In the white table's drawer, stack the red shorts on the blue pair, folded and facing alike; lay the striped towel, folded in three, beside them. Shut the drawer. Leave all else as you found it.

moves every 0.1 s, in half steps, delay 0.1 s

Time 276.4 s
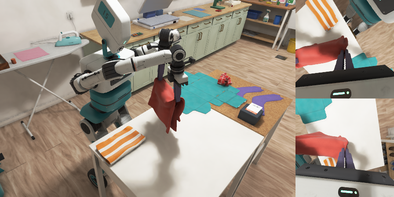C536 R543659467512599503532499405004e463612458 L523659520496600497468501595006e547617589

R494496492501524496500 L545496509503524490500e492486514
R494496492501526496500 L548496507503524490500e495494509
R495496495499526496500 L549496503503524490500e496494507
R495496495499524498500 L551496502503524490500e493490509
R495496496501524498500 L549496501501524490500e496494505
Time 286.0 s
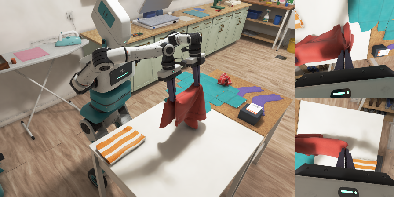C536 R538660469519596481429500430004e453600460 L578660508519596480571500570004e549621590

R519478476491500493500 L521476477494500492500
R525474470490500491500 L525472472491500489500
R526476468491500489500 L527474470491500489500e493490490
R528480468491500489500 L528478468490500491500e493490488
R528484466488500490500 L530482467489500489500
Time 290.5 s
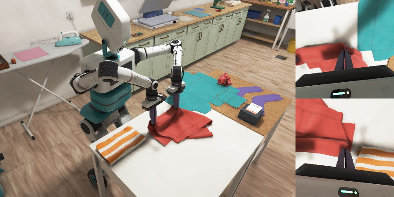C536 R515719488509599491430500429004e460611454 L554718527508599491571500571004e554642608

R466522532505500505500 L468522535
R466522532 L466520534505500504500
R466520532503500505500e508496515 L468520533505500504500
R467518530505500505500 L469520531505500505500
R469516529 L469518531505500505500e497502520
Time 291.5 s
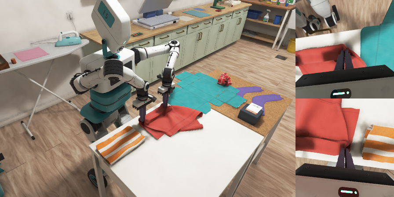C536 R497729505501600498430500429004e465612460 L537729545502600498571500571004e552646618

R483508516 L483508516
L494502507
hold
hold
hold
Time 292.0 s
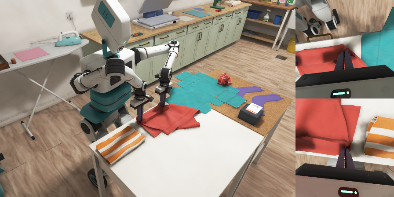C536 R494731509500600499429500429004e466612462 L533730548500600500571500571004e552647619

hold
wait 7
R498500499499500502521 L500502500500500500521
hold
hold
hold
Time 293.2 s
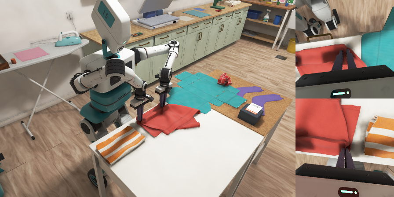C536 R494731509500600499429499429004e466612462 L533730548500600500571500571025e552647619

hold
hold
hold
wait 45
R500500500500500500507 L500500500500500500507
R500496500 L500496500
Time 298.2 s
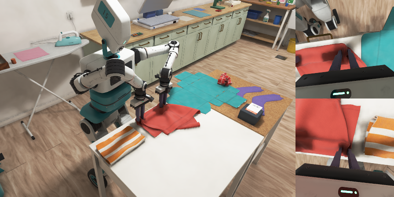C536 R494731509500600499429499429025e466612462 L533730548500600500571500571025e552647619

R502490501500500500519 L500490500500500500519
R505468497 L503468497
R508442492500498500515 L508442494500500500506
R510436488502494501500 L511436491500496500500
R512446487502490501500 L512446487500490500500
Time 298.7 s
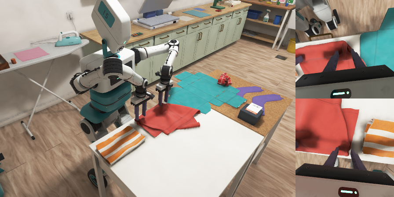C536 R495724508500600499429499429050e462610459 L534723548500600500571500571050e551645620

R514458485500482500500 L514458485501482502500
R517464484498476499500 L519464485502476501500e501478488
R517466482500472500500 L519468485500472500500e499478487
R518468480500470500500 L521468483500470500500
R520468481500470500500 L524468482500470500500
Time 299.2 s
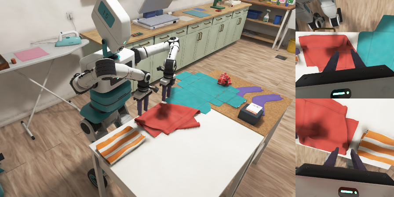C536 R498711504500600500444500417050e456609453 L538711544500600500557500582050e551639618

R522470479499470502500 L526470482500470500503
R523470475499470502500 L528472481500470500500
R524472473500470500500 L529472479500470500500
R526474474501470498500 L531474478500468500500
R526476472500468500503 L533476478500468500500
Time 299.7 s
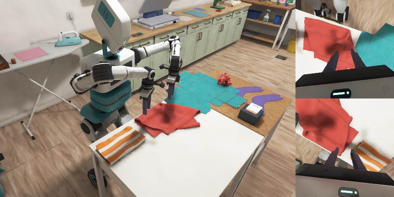C536 R504703497499600500470500405050e454611448 L546703538499600500531500595050e551636613

R529478471500468500500 L535480479501470498500
R529480469500470500500 L538480477501470498500e500482477
R530484467498470499500 L539482478500470500500
R530486467498470499500 L540484476500470500500
R532486467500472500500 L540488476500472500500
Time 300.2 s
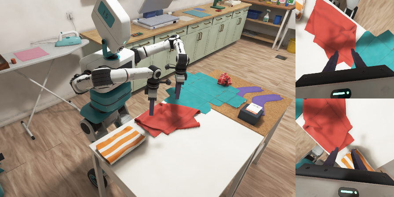C536 R512697489499600500499500400053e454615444 L555697532499600500502500600053e552632607

R532488467500474500500 L540490476501474498500
R530492467500474500500 L540492476499474498500
R530494467500474500500 L540494476498474499500
R530494467500476500500 L539494478500476500500e500492471
R529496469498476499500 L538496477501476498500e500492469
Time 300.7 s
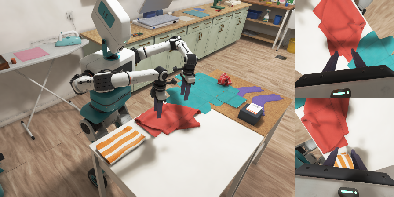C536 R520694480499600500524500403053e456619443 L566694525499600500476500597053e553631599

R529498471498478499500 L538498477501478498500e500496471
R526498472500480500500 L537498479498480499500
R518500480501486498500 L524500488498488499500
L507500496
L500500500501498498500
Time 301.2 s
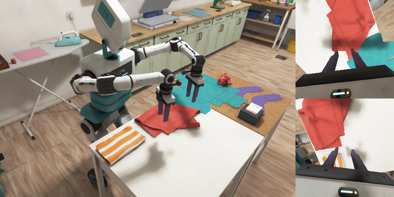C536 R527694472499600500542500409053e458623443 L575694520499600500459500591053e553631592

hold
hold
R512512510500496500500 L518510511500496500500
R521524520500490500500 L533522522500492500500
R527532524500488500500 L542534528500488500500
